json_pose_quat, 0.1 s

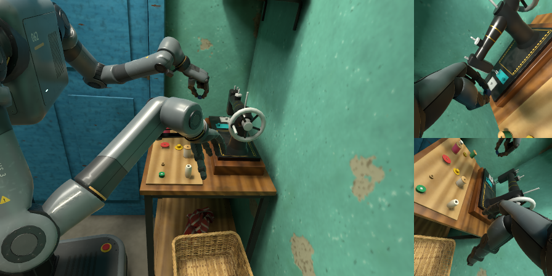R 520 -124 135, 31 -16 -94, 49 87 1, 96, tips 17 -13 122, 29 106 123, 6 107 125, -18 107 121. L 577 264 200, 19 28 -94, -96 26 -11, 3, tips 16 -33 123, 25 -61 125, 6 -44 65, -13 -42 58. Base. Camera 332 -662 548, 26 82 -50, 96 -25 10
{"right": {"position": [0.520, -0.124, 0.135], "rotation": [0.171, 0.251, 0.952, -0.041], "gripper": 0.096, "thumb": [0.017, -0.013, 0.122], "index": [0.029, 0.106, 0.123], "middle": [0.006, 0.107, 0.125], "ring": [-0.018, 0.107, 0.121]}, "left": {"position": [0.577, 0.264, 0.200], "rotation": [0.164, -0.607, 0.776, 0.055], "gripper": 0.003, "thumb": [0.016, -0.033, 0.123], "index": [0.025, -0.061, 0.125], "middle": [0.006, -0.044, 0.065], "ring": [-0.013, -0.042, 0.058]}, "base": [0.000, 0.000, 0.000]}

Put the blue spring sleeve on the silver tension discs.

{"right": {"position": [0.519, -0.125, 0.135], "index": [0.029, 0.106, 0.124]}, "left": {"position": [0.610, 0.233, 0.230], "rotation": [0.164, -0.606, 0.776, 0.053], "gripper": 0.000, "thumb": [0.018, -0.040, 0.122], "index": [0.025, -0.055, 0.123]}}
